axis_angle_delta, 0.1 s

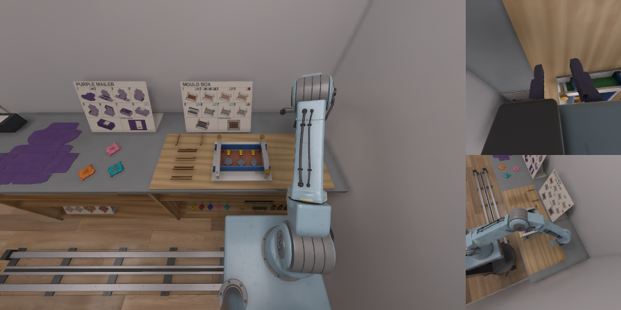R 655 -168 130, -1 0 -100, -100 -1 1, 38. Base. Head 0 54. Camera 13 184 741, 59 0 -81, 0 -100 0

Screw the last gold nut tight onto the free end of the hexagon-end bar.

position: 0.5 -6.6 -0.3; rotation: 0.00 -0.05 1.00 10.5
base: 0.0 0.0 0.0
